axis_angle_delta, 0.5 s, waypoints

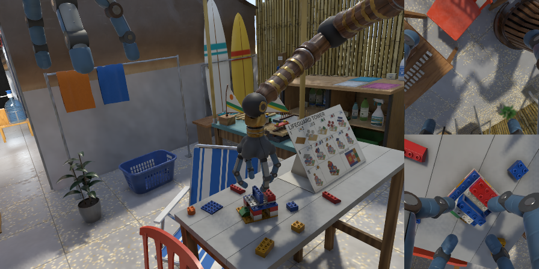R 526 -103 135, 0 0 -100, -91 42 0, 74, tips 0 -47 178, 46 0 178, 0 46 179, -46 0 178. L 368 479 633, 0 0 -100, 0 -100 0, 195, tips 0 110 179, 110 0 179, 0 -110 179, -110 0 179. Base. Camera -65 572 642, 75 -57 -33, -63 -77 -10

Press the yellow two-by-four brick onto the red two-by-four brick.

right position: 0.0 0.0 0.0; rotation: 0.97 -0.26 -0.03 0.2; gripper: 13.0; thumb: 0.0 -3.7 0.5; index: 6.4 0.0 -0.2; middle: 0.0 4.0 0.4; ring: -6.4 0.0 -0.2
left position: 0.0 0.0 0.0
base: 0.0 0.0 0.0
